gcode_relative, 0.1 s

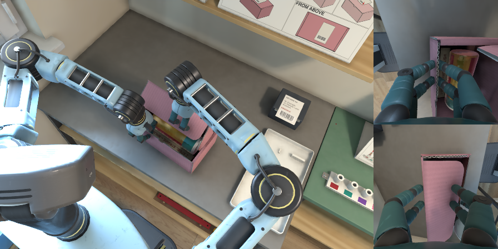R 465 -4 227, 20 0 -98, -98 2 -20, 52, tips 19 -31 131, 19 37 131, -19 36 131, -19 -32 131. L 392 120 91, 19 0 -98, 98 -2 19, 0, tips 19 6 130, 19 -7 130, -19 -7 130, -19 5 130. Base. Camera 89 -206 940, 42 23 -88, 56 -83 5

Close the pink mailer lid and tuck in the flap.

T1 G91 G1 X-2.1 Y0.3 Z0.1 A0.1 B-0.7 C0.0 S59.0
T1 M100 (thumb) 0.0 -2.6 0.0
T1 M100 (index) 0.0 2.2 0.0
T1 M100 (middle) 0.0 2.2 0.0
T1 M100 (ring) 0.0 -1.8 0.1
